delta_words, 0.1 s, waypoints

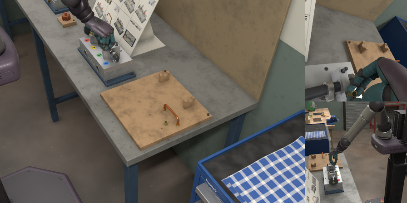R -164 853 1221, 0 100 1, 98 1 -22, 4, tips 16 35 125, 24 53 125, 6 55 125, -10 42 56, -22 41 51. Base. Camera 971, 2 69 73, 100 -3 0

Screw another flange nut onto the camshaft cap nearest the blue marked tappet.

R right 0 tipnear 1 cw 40 close 4t501518494i498493497m500494497r500500500l501499500 B500500500
